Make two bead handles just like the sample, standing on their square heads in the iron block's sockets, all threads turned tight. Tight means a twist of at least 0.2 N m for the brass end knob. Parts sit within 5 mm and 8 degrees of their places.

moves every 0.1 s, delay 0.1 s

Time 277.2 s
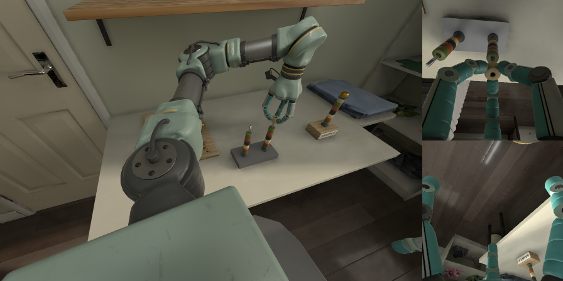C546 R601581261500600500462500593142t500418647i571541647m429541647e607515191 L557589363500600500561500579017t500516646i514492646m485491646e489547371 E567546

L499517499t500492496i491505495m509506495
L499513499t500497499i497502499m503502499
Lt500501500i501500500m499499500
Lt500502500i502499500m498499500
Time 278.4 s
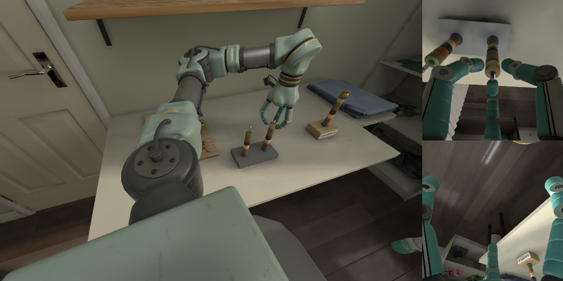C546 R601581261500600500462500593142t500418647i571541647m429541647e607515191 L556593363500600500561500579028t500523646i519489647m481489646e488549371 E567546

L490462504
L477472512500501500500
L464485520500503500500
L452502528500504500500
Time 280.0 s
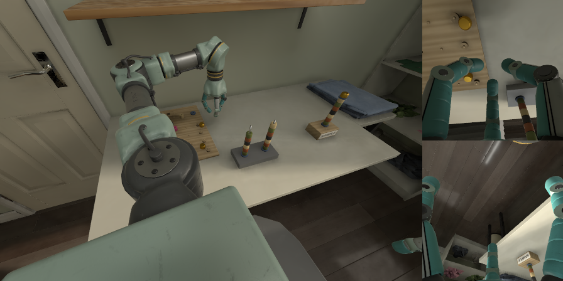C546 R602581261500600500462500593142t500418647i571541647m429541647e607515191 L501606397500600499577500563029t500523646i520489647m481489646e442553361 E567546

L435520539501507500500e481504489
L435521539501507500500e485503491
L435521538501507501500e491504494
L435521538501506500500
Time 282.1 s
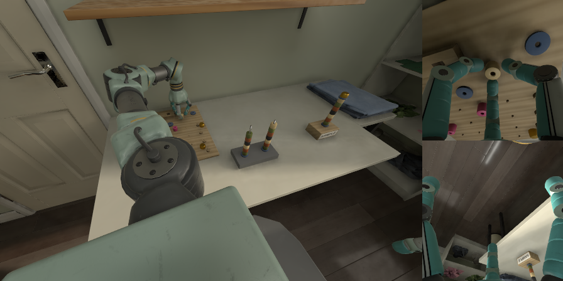C546 R602581261500600500462500593142t500418647i571541647m429541647e607516191 L459630423500600500585500552029t500523646i520489647m481489646e436557358 E567546

Lt500495500m504502500
Lt500495500i496503500
Lt500495500i496503500m504502500
Lt500495500i495503500m504502500
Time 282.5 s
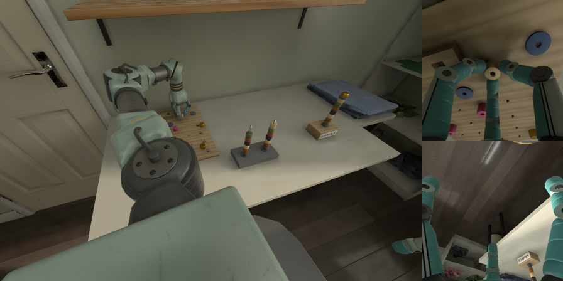C546 R602581261500600500462500593142t500418647i571541647m429541647e607516191 L459630423500600500585500552020t500518647i516491647m484491647e436557358 E567546

Lt500498499i497502498m502501499
Lt500495497i492505495m507504496
Lt500491495i487507492m512507493
L500497498t500489495i486508493m513508493
L500489498t500490495
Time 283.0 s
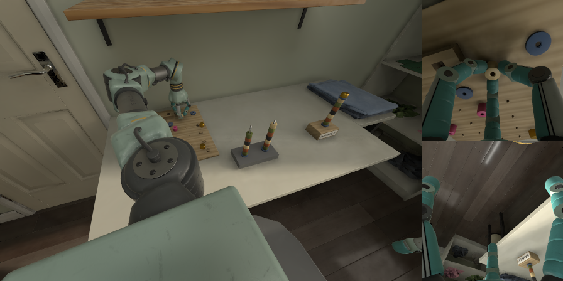C546 R602581261500600500462500593142t500418647i571541647m429541647e607516191 L459630423500600500585500552018t500517646i515492646m485491646e436557358 E567546

L501480497m513507493
L505470494
L511464488e493495496
L523464477e490497494
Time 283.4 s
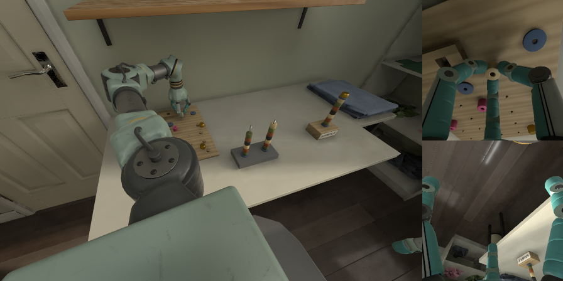C546 R602581261500600500462500593142t500418647i571541647m429541647e607516191 L460626423500600500585500553017t500516646i514492646m485492646e435556357 E567546

L535466466e489498493
L545469458e491498494
L549471453e494498496
L551473451
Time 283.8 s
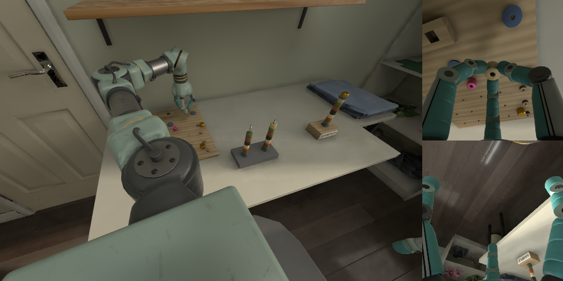C546 R602581261500600500462500593142t500418647i571541647m429541647e607515191 L470616413500600500585500552017t500516646i514492646m485492646e430555354 E567546

L552474450
L552475449
L553475449
L553475449
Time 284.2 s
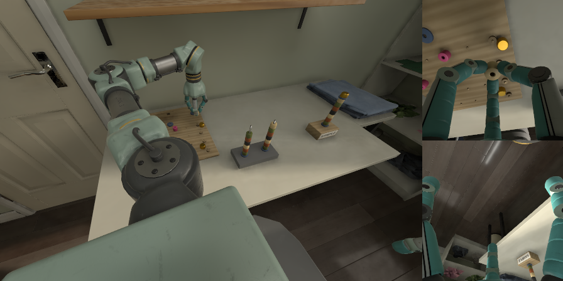C546 R602581261499600500462500593142t500418647i571541647m429541647e607516191 L484609401500600501585500552017t500516646i514492646m485492646e431554355 E567546

L553474450e525499516
L552472450e530499519
L550468452e534499519
L547461454
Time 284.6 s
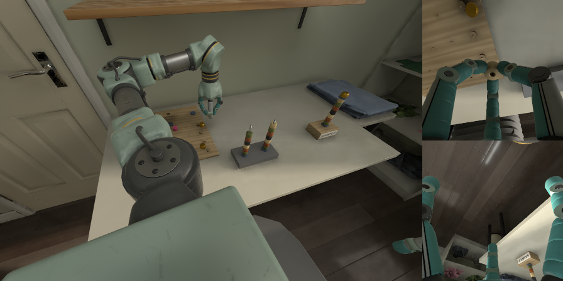C546 R602581261499600500462500593142t500418647i571541647m429541647e607515191 L502600384500600500585500552017t500516646i514492646m485492646e439553360 E567546

L544455457
L543452458
L544454458
L547462455t500491496i487508493m514506493
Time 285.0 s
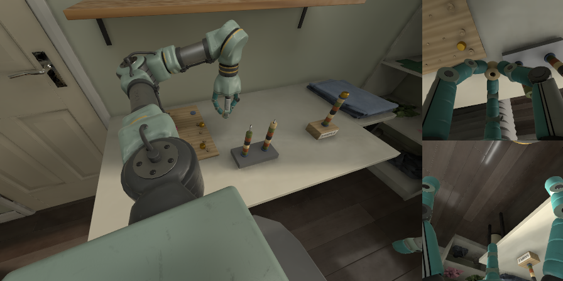C546 R602581261500600500462500593142t500418647i571541647m429541647e607515191 L514589373500600500585500552017t500516646i514492646m485492646e448551364 E567546

L548472454
L542481459
L533488467
L520493479
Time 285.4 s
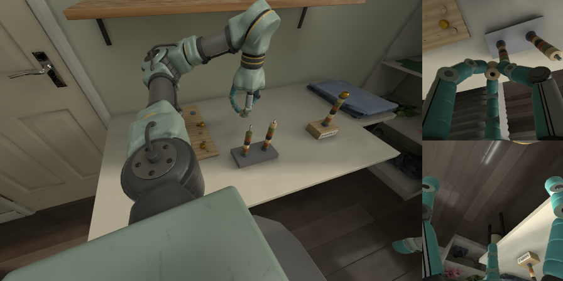C546 R602581261500600500462500593142t500418647i571541647m429541647e607515191 L529580360500600500585500552017t500516646i515492646m485491646e465548369 E567546

L510496488
hold
hold
hold
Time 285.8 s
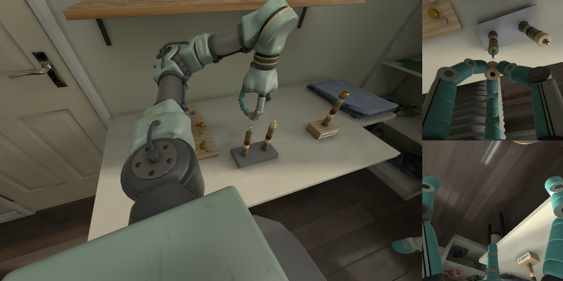C546 R601581261500600500462500593142t500418647i571541647m429541647e607515191 L534578355500600500585500552017t500516646i515492646m485491646e471547370 E567546

hold
L500506499
L500514499e496501499
L500519499i486507492e495504500
L500519499
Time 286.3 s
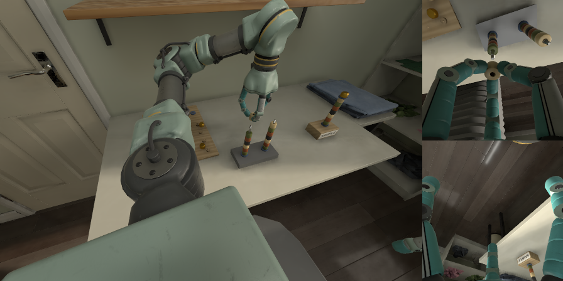C546 R601581261500600500462500593142t500418647i571541647m429541647e607515191 L534580355500600500585500552017t500516646i515492646m485491646e471548370 E567546

L500517499
L499514499
L499509499
hold
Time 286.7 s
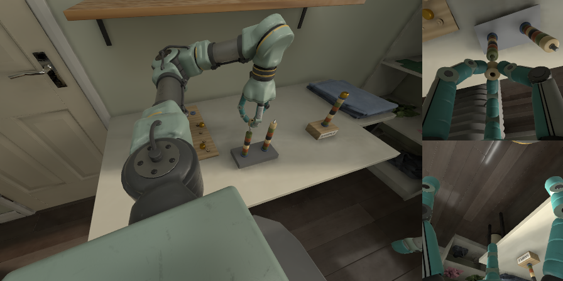C546 R601581261500600500462500593142t500418647i571541647m429541647e607515191 L534586355500600500585500552017t500516646i514492646m485491646e469549370 E567546

hold
hold
hold
L500506498
L500513498
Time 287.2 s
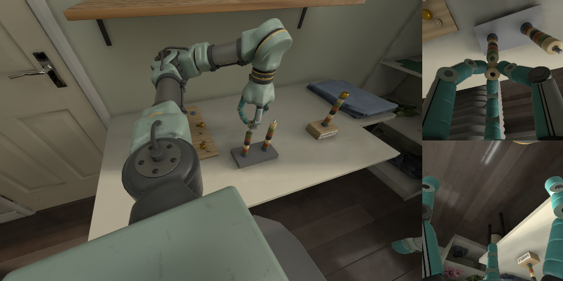C546 R601581261500600500462500593142t500418647i571541647m429541647e607515191 L534588355500600500585500552017t500516646i514492646m485491646e469550370 E567546

L499518498
L499518499t500493497i490505495m510505495
L499513499t500498499i496502498m504502498
Lt500501500i501500500m499500500
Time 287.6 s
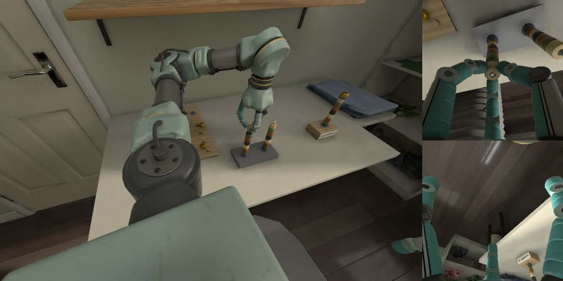C546 R601581261500600500462500593142t500418647i571541647m429541647e607515191 L534592355500600500585500552017t500516646i515491646m485491646e468551370 E567546

Lt500502500i502499500m498499500
Lt500503500i502499500m497498500
Lt500503500i503498500m497498500
Lt500503500m498499500
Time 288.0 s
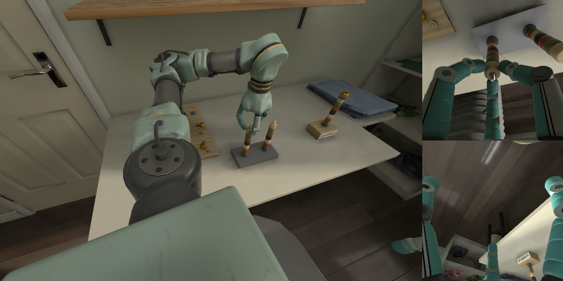C546 R601581261500600500462500593142t500418647i571541647m429541647e607515191 L534594355500600500585500552022t500519646i517490647m483490646e467552370 E567546

hold
L499496499t500504500i503498500m497498500
L499486499t500506500i505497500m495497500
L499474499
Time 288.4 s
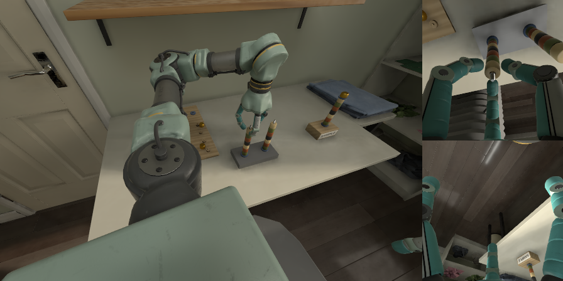C546 R601581261500600500462500593142t500418647i571541647m429541647e607515191 L534594355500600500585500552030t500523646i520488647m480488646e467552370 E567546

L496465501
L490462504
L477472512
L464485520
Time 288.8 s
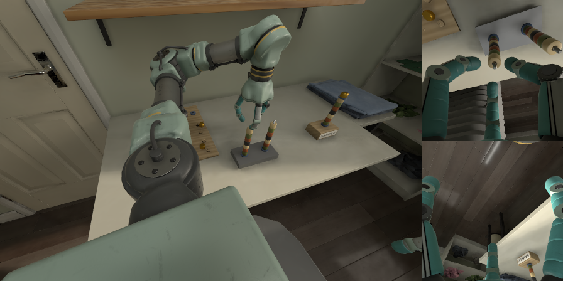C546 R601581261499600500462500593142t500418647i571541647m429541647e607515191 L532584357500600500585500552039t500527646i524486647m476486646e467549370 E567546

L451502528
L443515532
L440526534
L440533534
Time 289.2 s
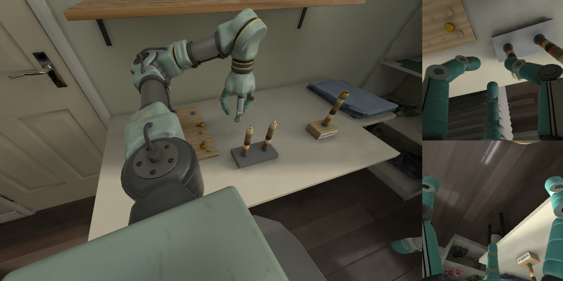C546 R601581261500600500462500593142t500418647i571541647m429541647e607515191 L519585365500600500585500552039t500527646i524486647m476486646e455550367 E567546

L441537533e442509473
L441538533e448508472
L440535534e453507472
L438531536e458505472
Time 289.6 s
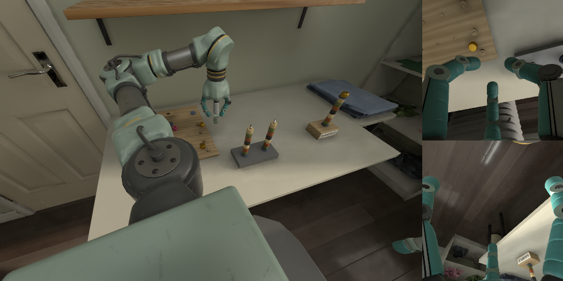C546 R602581261499600500462500593142t500418647i571541647m429541647e607515191 L501596375500600500585500552039t500527646i524486647m476486646e437552359 E567546

L436527537e463504473
Re499497502 L435526537e468504475
L435525537e473503477
L435524537e479502481
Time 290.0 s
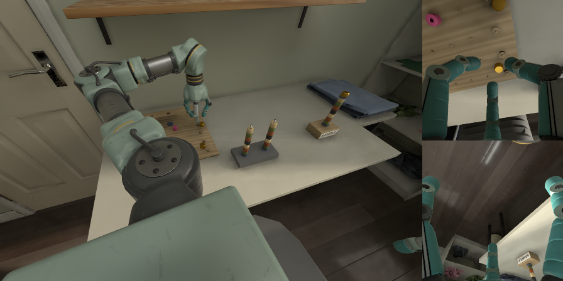C546 R602580261499600500462500593142t500418647i571541647m429541647e607515191 L483605387500600499585500552039t500527646i524486647m476486646e424553350 E567546

L435525537e483503484
L435525537e489504489
L436525537e493504493
L438524536e497507496
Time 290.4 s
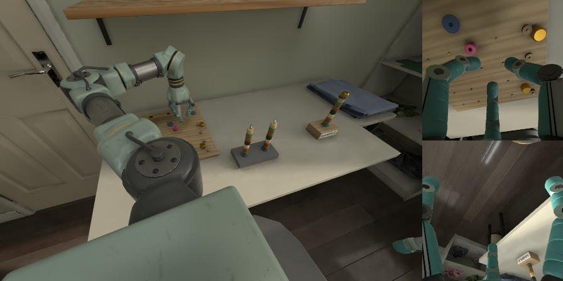C546 R602581261500600500462500593142t500418647i571541647m429541647e607515191 L463613398500600499585500552039t500527646i524486647m476486646e418554345 E567546

L448523529e501508501
L460521522e503507503
L476514513
hold
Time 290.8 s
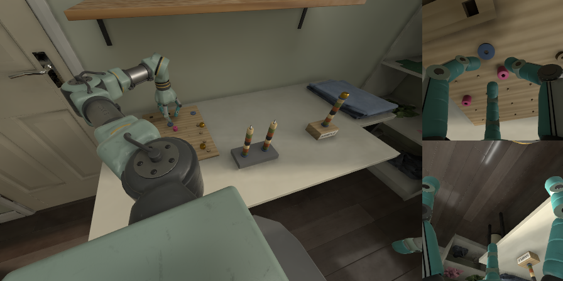C546 R602581261500600500462500593142t500418647i571541647m429541647e607515191 L448621407500600499585500552039t500527646i524486647m476486646e418557344 E567546

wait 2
L499499499
hold
L499500499
L500508499
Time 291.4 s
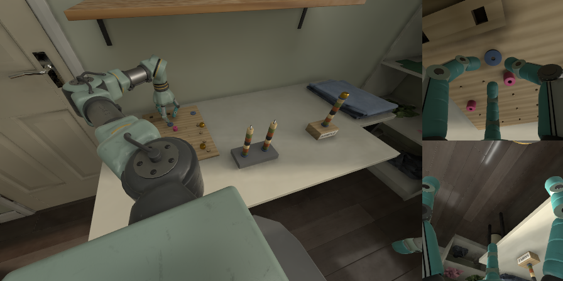C546 R602581261500600500462500593142t500418647i571541647m429541647e607515191 L446623408500600500585500552039t500527646i524486647m476486646e418557344 E567546

L500517499
L501524499
L500526499
L500519499
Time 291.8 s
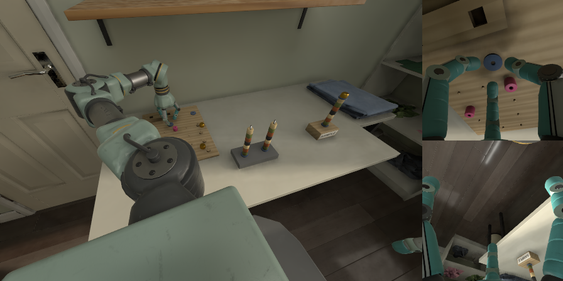C546 R602581261500600500462500593142t500418647i571541647m429541647e607515191 L446628408500600500585500552039t500527646i524486647m476486646e418559344 E567546

hold
hold
Lt500497500i496502500m503502500
Lt500489500i489506500m510506500
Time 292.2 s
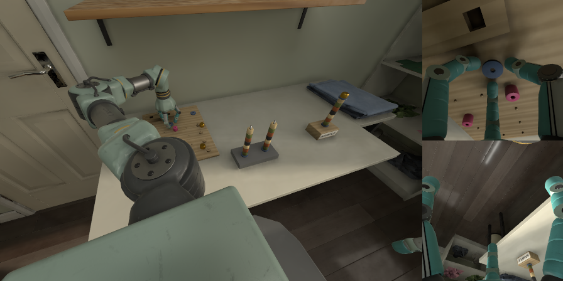C546 R602581261500600500462500593142t500418647i571541647m429541647e607515191 L446632408500600500585500552038t500527646i524486647m476486646e419561344 E567546

Lt500489500i489506500
Lt500492500i493504499
Lt500498499i496503497m504502498
Lt500497497i494505495m506503496
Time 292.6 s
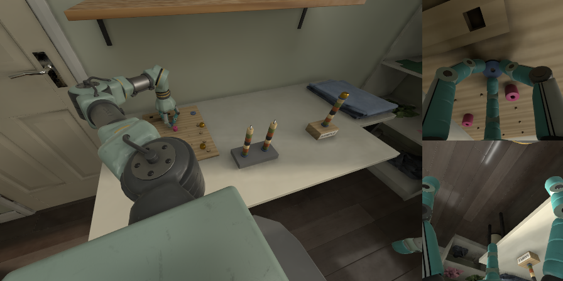C546 R602581261500600500462500593142t500418647i571541647m429541647e607515191 L446632409500600500585500552023t500519647i517490647m483490647e419561345 E567546

L499498499i494504496
L500490499t500494498i492505497m507504497e500499500
L502480498m507504498e499496499
L508469495t500495499i492504497m508504497
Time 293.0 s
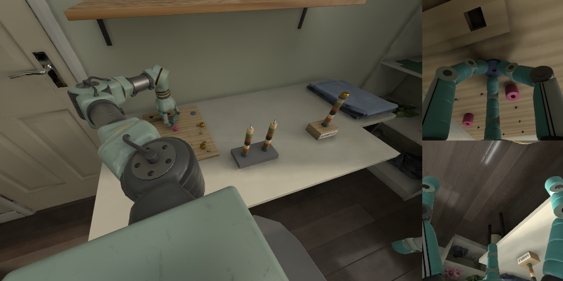C546 R602581261500600500462500593142t500418647i571541647m429541647e607515191 L446631409500600500585500552017t500517645i514492646m485492645e419560344 E567546

L517463491t500494498i491505496m509505496
L533463484t500493497i489505495m510505495
L548467478t500492496i488506494m511506494
L561470474i487506493m512507493e510493510
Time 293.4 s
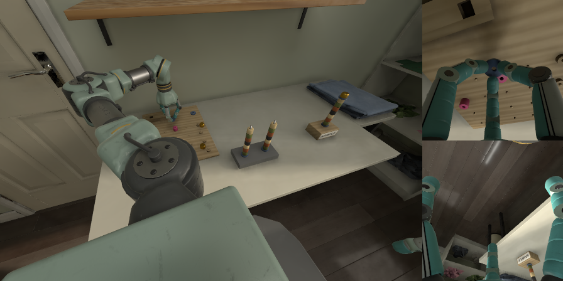C546 R602581261500600500462500593142t500418647i571541647m429541647e607515191 L454620405500600500585500552017t500516646i514493646m485492646e418556344 E567546

L566473471t500491496e516498515
L569474470
L569474469
L570474469
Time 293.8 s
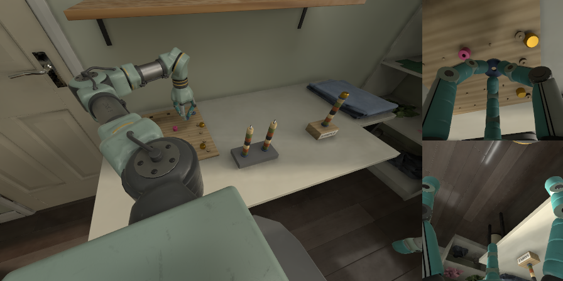C546 R602581261500600500462500593142t500418647i571541647m429541647e607515191 L474612397500600500585500552017t500516646i514493646m485492646e423555349 E567546

L569474469
L570474469
L570474469
L569473469
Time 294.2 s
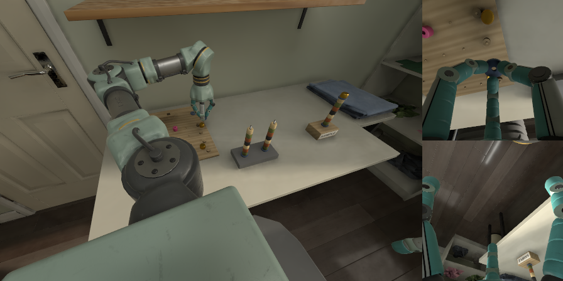C546 R602581261500600500462500593142t500418647i571541647m429541647e607515191 L496605388500600500585500552017t500516646i514493646m485492646e433553356 E567546

L568471469
L565464470
L562458472
L560453473
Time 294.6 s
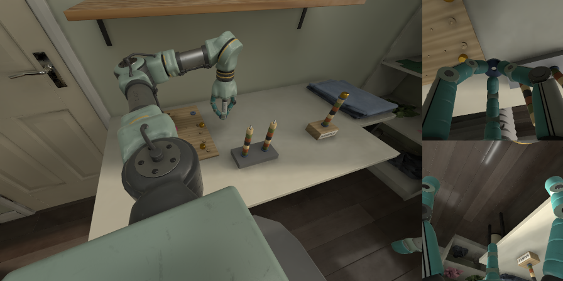C546 R602581261500600500462500593142t500418647i571541647m429541647e607515191 L513597381500600500585500553017t500516646i514493646m485492646e444552363 E567546

L559452474
L562457472
L565465471e571482511
L568473470e573481507
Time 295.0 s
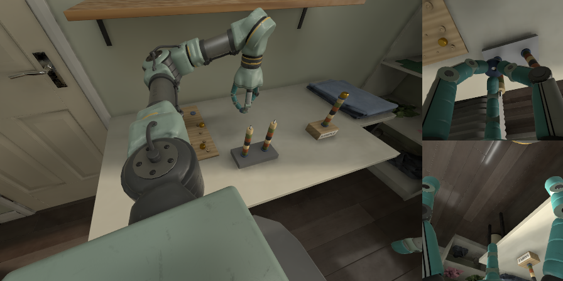C546 R602581261500600500462500593142t500418647i571541647m429541647e607515191 L532584373500600500585500552017t500516646i514493646m485492646e463549369 E567546

L567479470e571482503
L558483474e562482499
L545488479
L528493486
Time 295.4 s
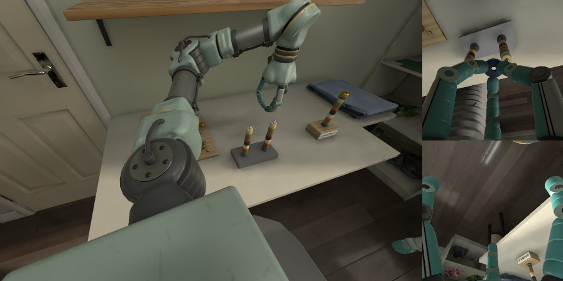C546 R601581261500600500462500593142t500418647i571541647m429541647e606515191 L553577364500600500585500552017t500516646i514493646m485492646e487542370 E567546

hold
hold
hold
hold
